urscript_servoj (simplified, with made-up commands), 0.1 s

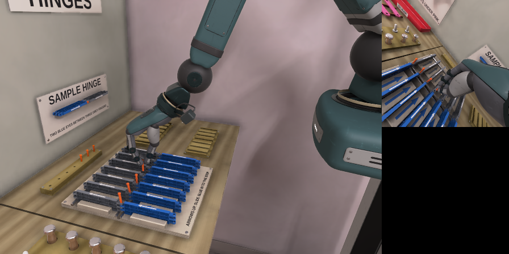R joints -21 35 125 -17 0, 516 195 84, 0 0 -100, 93 36 0, 0, tips 16 40 124, 24 53 125, 7 51 125. Torso joints 635. Base. Camera 215 647 414, 34 -85 -41, -92 -39 4
servoj([-0.3725, 0.6129, 2.1810, -0.3023, 0.0016])
rq_move(255)
set_thumb([0.016, 0.040, 0.124])
set_index([0.024, 0.053, 0.125])
set_middle([0.007, 0.051, 0.125])
set_torso([0.635])
set_base([0.000, 0.000, 0.0000])

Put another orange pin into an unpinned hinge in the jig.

servoj([-0.3729, 0.6345, 2.1796, -0.3230, 0.0018])
set_thumb([0.016, 0.043, 0.124])
set_index([0.023, 0.051, 0.125])
set_middle([0.007, 0.049, 0.125])
set_base([0.000, 0.000, -0.0001])
